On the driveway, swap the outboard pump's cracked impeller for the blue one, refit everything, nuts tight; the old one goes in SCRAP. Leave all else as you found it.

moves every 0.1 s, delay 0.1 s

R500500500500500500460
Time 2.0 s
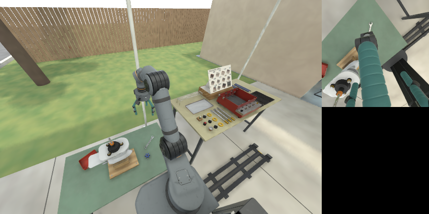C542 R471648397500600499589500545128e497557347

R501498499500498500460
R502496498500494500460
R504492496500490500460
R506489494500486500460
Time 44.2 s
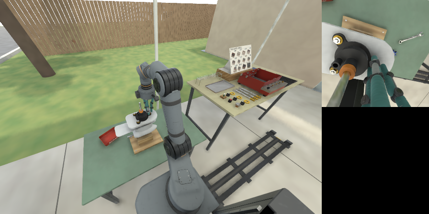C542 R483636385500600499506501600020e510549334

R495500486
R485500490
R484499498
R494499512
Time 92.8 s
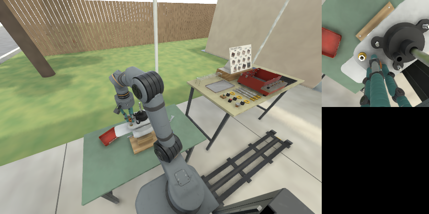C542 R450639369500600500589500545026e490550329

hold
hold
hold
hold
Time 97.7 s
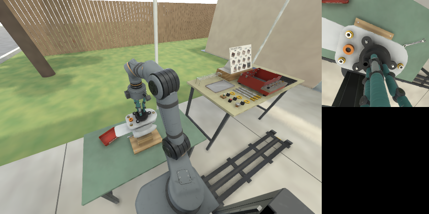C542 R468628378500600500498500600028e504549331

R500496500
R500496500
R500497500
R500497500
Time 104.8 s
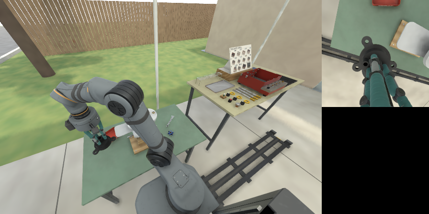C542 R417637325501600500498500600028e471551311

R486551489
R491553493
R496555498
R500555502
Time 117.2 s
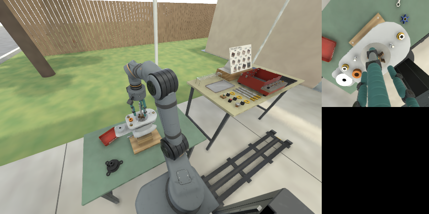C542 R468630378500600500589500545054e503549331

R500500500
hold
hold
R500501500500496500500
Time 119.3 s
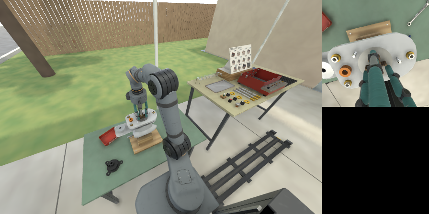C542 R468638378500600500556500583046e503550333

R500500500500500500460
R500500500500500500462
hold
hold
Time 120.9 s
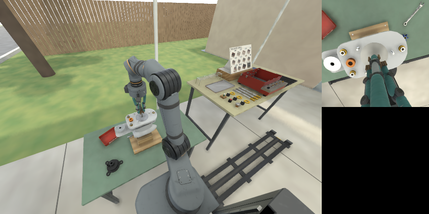C542 R468621378499600503559498580024e505548329

R500459500502503500500
R501461500502503501500
R500462500502504501500
R495465500502504500500
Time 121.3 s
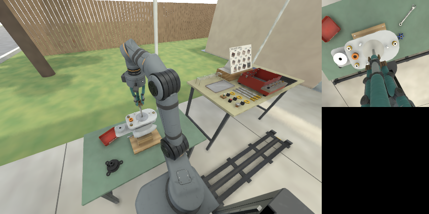C542 R468602378498600506564497577024e503548329

R487472500502503500500
R471496500501504500500
R458512499502505500500
R452521499503505501500
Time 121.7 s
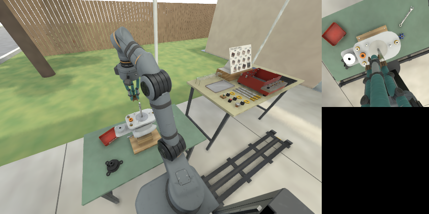C542 R457600378498600508568495573024e493550331

R452525500503505502500
R455531502502504502500
R458536503503504502500
R461540503503505502500
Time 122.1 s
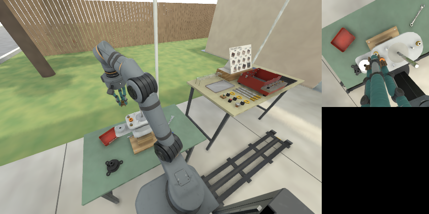C542 R437613379498599512574493567024e482554332

R463541503503505502500e481512506
R465543504503504502500
R467545505502504502500
R467545504502505502500
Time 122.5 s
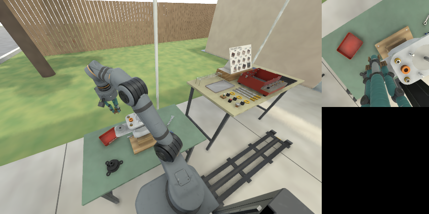C542 R422632381498599516578491562024e472560335

R468545504503505502500
R468546503503504502500
R469546503503504502500
R470546503503505502500
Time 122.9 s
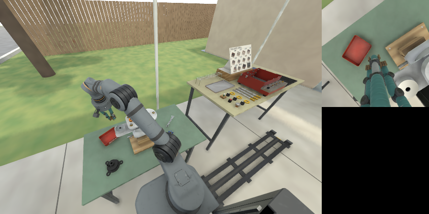C542 R407654383498598521583490554024e460570337

R470547502503505502500
R471548502503504502500
R471549501503504502500
R472549501503505502500
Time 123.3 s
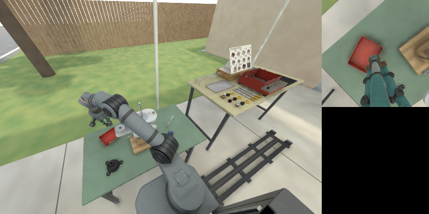C542 R396672383498597524587489549024e448585338

R475548502503504502500
R479547501502503501500
R483544501501503501500
R490532501
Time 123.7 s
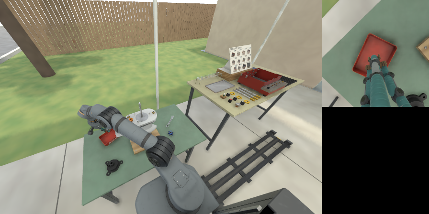C542 R387693384499596527590489543024e438603337

R496521500501500501500
R500509500
hold
R500501500
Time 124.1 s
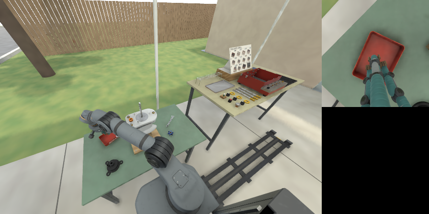C542 R386697384498596528590489543024e437607337

hold
R500501500
R500505500
R500512500
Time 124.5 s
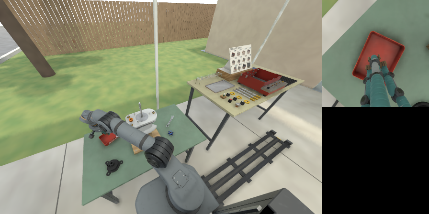C542 R386698384498596528590489543024e437608338

R499521500
R499527500
R499523500
R500515500
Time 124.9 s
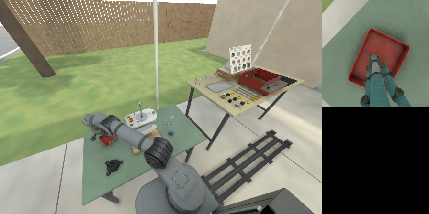C542 R386708384499596528590489543024e436615337

R500510500
R500508500
hold
R500501500
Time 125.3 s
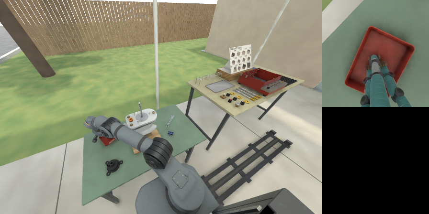C542 R386711384498596528590489543024e435618337

hold
hold
R500502500
R500503500
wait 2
R500501500
hold
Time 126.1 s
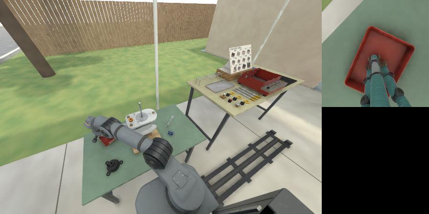C542 R386711384498596528590489543024e435618337

hold
hold
R500500500
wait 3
R500500500500500500519
hold
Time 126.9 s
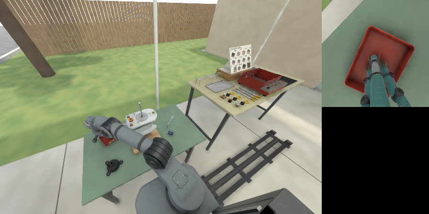C542 R386711384498596528590489543025e435618337

hold
hold
hold
hold
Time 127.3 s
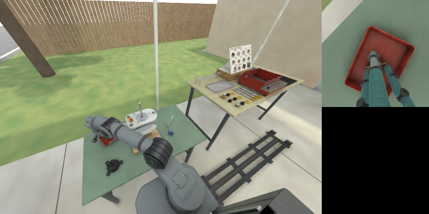C542 R386711384498596528590489543044e435618337

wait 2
R500495499
R500488497
R501474497499499500500
R503462499
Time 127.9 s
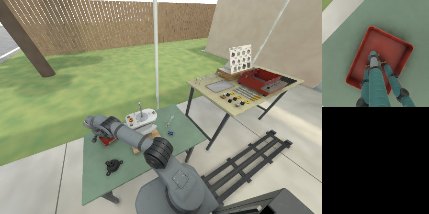C542 R386707383498596528590489543044e436612337

R513457506498499499500
R524458512498498499500
R533462518497498499500
R537465520497498499500
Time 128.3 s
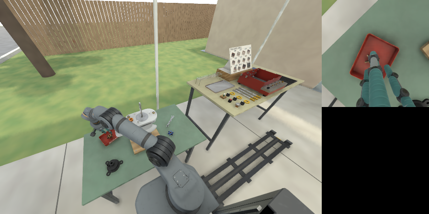C542 R395687387498597525588490546044e444595341

R538468521497498499500
R539469521497498499500
R540470522497498499500
R541471522498498499500
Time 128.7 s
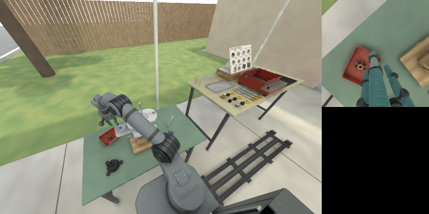C542 R409674395497598522587491549044e458582347

R542474521498498499500
R544476521497498499500
R545479521497498499500
R547482521498498499500
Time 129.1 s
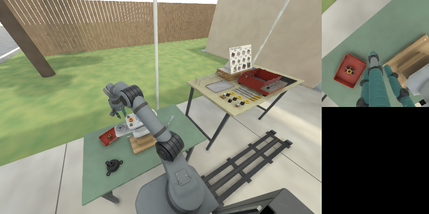C542 R428663405497598518585493553044e473573352

R547485520498498499500
R549487519498498499500
R550491519498498498500
R551494518497498499500
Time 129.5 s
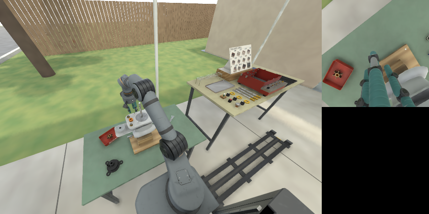C542 R449657413497599515583494556044e487569356

R550497516497498499500
R552500516498499499500
R552503513498498499500
R553507510498498499500
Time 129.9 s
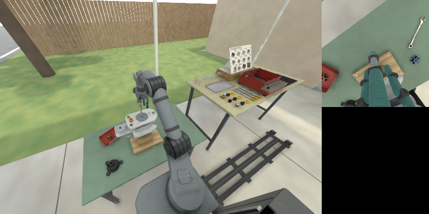C542 R472656420498599512581495558044e500568361

R552511504497498499500
R551515499497498499503
R547521492498498499500
R544525486498498499500e530498499
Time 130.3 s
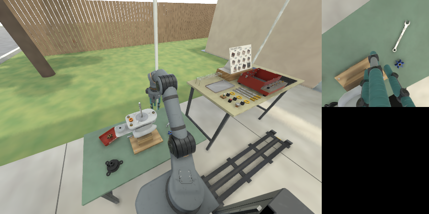C542 R494661421498600508579497561047e513567363

R539529480498497499500
R536532476498497499500
R530534472497498500500
R526535470497498500500
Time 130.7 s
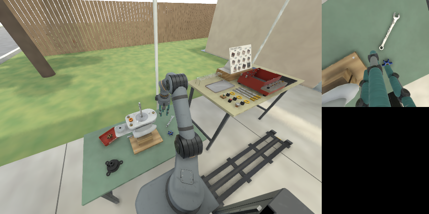C542 R511675412499600505576498565047e524566362

R525536470498498499500
R524537471498498499500
R521538475
R517536480498499500500
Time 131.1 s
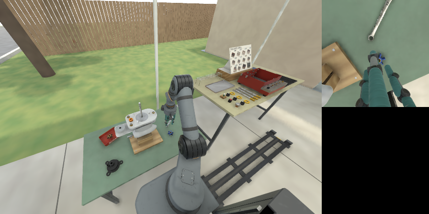C542 R522691399500600501574499567047e529570365

R510526489
R504517496
R500508498
R500502500
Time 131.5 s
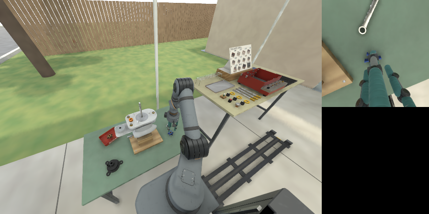C542 R525702395500600500574500567047e530575368

hold
hold
R498506498
R497513496500501500500
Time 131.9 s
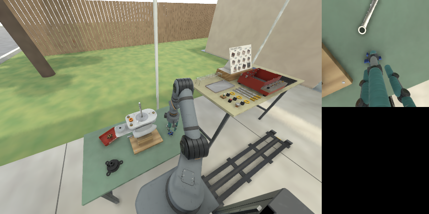C542 R525703394500600500574500567047e530576369

R497519496
R497521497500501500500
R498518498
R500514499
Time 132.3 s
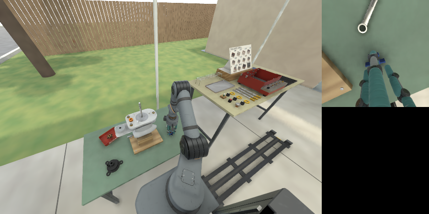C542 R524711393500600500575500566047e528582372

R500508500
hold
hold
hold
R500500500500500500460
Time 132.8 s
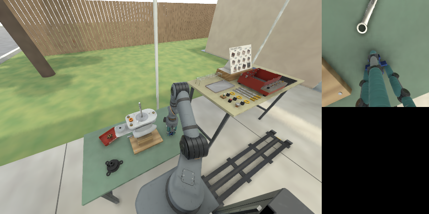C542 R524713393500600500575500566047e528583373

R500500500500500500460
R500500500500500500460
R500500500500500500460
hold
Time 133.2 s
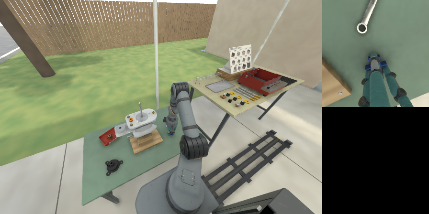C542 R524713393500600500575500566026e528583373

hold
hold
hold
hold
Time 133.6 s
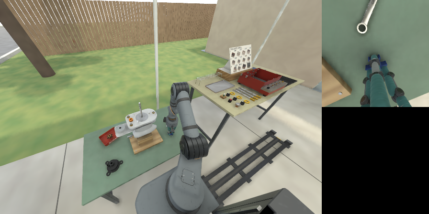C542 R524713393500600500575500566025e528583373

hold
hold
hold
R500494500
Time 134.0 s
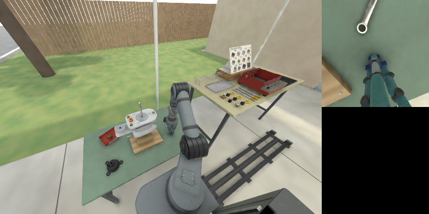C542 R524713393500600500575500566024e528583373

R500486500
R499473500
R497462500
R494454500500499500500
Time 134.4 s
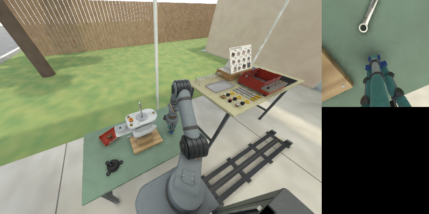C542 R523699393500600501575500566024e528574368

R492451500499497499500
R491449501499497499500
R490448501499497500500
R489449501499497500500
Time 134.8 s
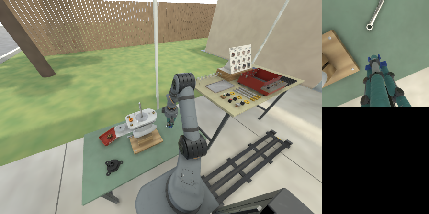C542 R520680393500600501572500569024e528561355

R489449501499497500500
R487450500500497500500
R486450499500497500500
R486449499499497500500
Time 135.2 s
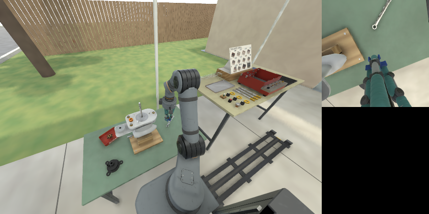C542 R514657393500600501569499573024e527553344

R485450498499497500500
R484450498499497500500
R482450497499497500500
R481451496499497499500
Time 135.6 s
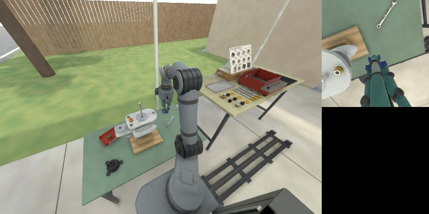C542 R506632392500600500565500576024e525549337

R479453495500497499500
R476455493500497500500
R473457491499497500500
R468461490499497500500
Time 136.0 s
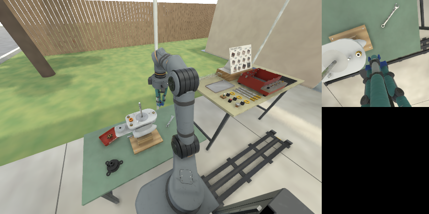C542 R496613389500600500561500579024e519549335

R463465488499497500500
R459471485500497500500
R457477483500496500500
R455482481499496500500
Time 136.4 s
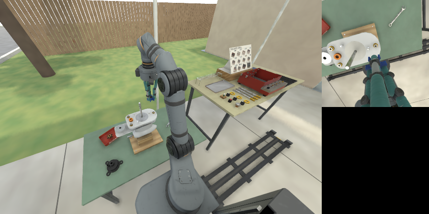C542 R478601382500600501557500582024e508550335

R457490482499497500500
R470505489
R486517496
R497518499
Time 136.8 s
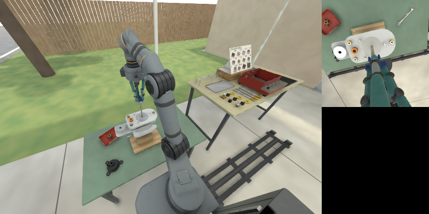C542 R468603378501600500555500583024e501550335

R500512500
R499508500
R500507500
hold
